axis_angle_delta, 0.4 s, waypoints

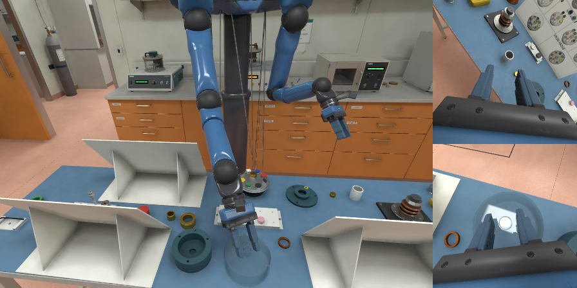R 777 -165 69, 65 15 -74, 23 -97 0, 40. L 448 314 204, 68 19 -70, 48 -84 24, 40. Base. Camera 1147 -290 647, -85 11 -51, 15 99 -3

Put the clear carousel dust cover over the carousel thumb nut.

right position: 0.0 0.0 0.0; rotation: -0.11 -0.70 0.71 0.1; gripper: 0.0
left position: 0.0 0.0 0.0; rotation: 0.11 0.65 -0.75 0.6
base: 0.0 0.0 0.0
